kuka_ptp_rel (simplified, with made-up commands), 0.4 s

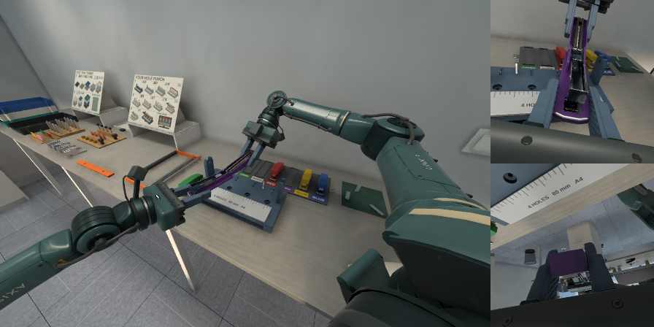R joints 95 57 -89 76 -45 91 -84, 485 -262 1061, -19 67 -72, -96 -27 0, 30. L joints 64 33 -75 112 -112 20 2, 441 -101 1043, 25 -95 -21, -97 -26 1, 34. Torso joints 393. Base. Camera 107 -44 1340, 72 -41 -55, -49 -87 0

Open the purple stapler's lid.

R: PTP_REL {A1 -1.67, A2 0.14, A3 -0.74, A4 -1.48, A5 3.28, A6 -0.59, A7 -2.77}
R: GRIP(26.0)
L: PTP_REL {A1 -0.20, A2 -0.04, A3 -0.26, A4 -0.22, A5 0.06, A6 -0.33, A7 -0.37}
L: GRIP(19.6)
SET_torso({t1 2.8})
